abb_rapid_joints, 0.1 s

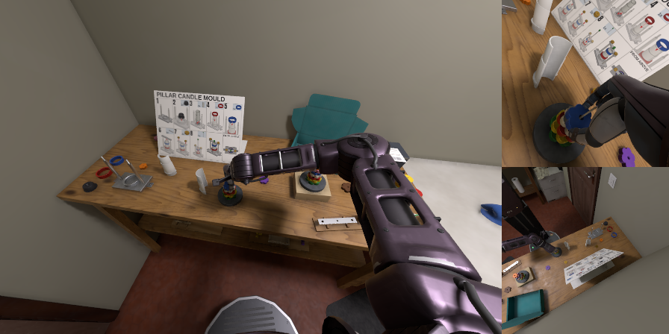R joints 87 23 -107 101 -134 55 -97, 522 38 77, -3 11 -99, 96 27 0, 19, tips 13 17 104, 13 60 105, 6 38 53, -8 36 47, -18 35 43. Torso joints 689. Base. Camera 131 -9 571, 69 -6 -72, -9 -100 0
MoveAbsJ [86.5,23.2,-107.0,101.1,-134.3,55.3,-96.8], vmax, fine, tool0;
g_MoveTo 19.4;
Set_thumb [12.8,17.1,104.3];
Set_index [13.2,60.3,105.4];
Set_middle [5.5,37.8,53.1];
Set_ring [-8.3,35.9,47.3];
Set_little [-18.3,34.8,42.9];
Set_torso [689.3];
Set_base [0.0,0.0,0.0];

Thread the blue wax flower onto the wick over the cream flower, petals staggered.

MoveAbsJ [86.5,23.2,-107.0,101.1,-134.4,55.2,-96.7], vmax, fine, tool0;
g_MoveTo 25.8;
Set_thumb [12.6,11.5,104.3];
Set_index [14.1,65.0,105.4];
Set_middle [5.5,37.9,53.0];
Set_ring [-8.4,35.5,47.0];
Set_little [-17.8,34.1,43.6];
Set_base [0.1,0.1,0.0];
